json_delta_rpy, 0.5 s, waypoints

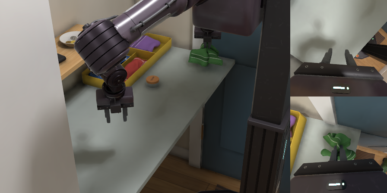R 286 -451 119, 16 -43 -89, -94 -34 0, 6. L 325 232 163, 15 -22 -97, -82 -57 0, 42. Base. Camera -323 1167 995, 42 -72 -55, -88 -48 -3

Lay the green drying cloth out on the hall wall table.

{"right": {"position": {"x": 9.4, "y": 24.5, "z": 80.9}, "rotation": {"roll": 6.3, "pitch": 2.5, "yaw": 10.4}, "grip": 0.05}, "left": {"position": {"x": 0.1, "y": 0.6, "z": -0.1}, "rotation": {"roll": -0.1, "pitch": 0.0, "yaw": 0.0}}}
